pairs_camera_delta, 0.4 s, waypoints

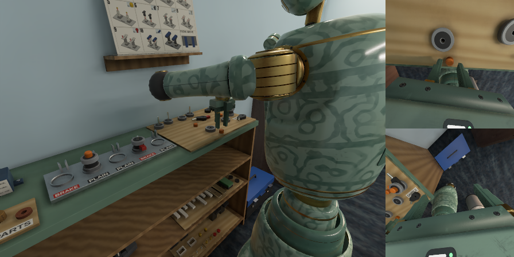R 430 -264 1062, 3 92 40, 94 -16 31, 110. L 131 -18 838, 2 92 39, 84 -23 49, 36. Base. Camera 371, -2 -92 -40

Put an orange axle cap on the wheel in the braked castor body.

R: position x=+0 y=+0 z=+0 | L: position x=+1 y=+21 z=+8 | base forward=+0 left=+0 turn_left=+0.0
